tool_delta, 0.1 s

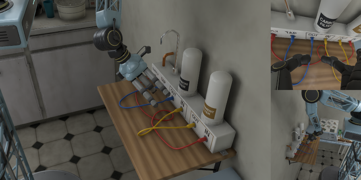R 66 650 887, 59 81 3, 31 -19 -93, 29, tips 0 -27 158, 30 124 157, 0 25 160, -30 124 157. Camera 1649, 0 60 80, 100 0 0

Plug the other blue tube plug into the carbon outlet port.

R488507458501512501521t500488504i500500501m500512504r500500500
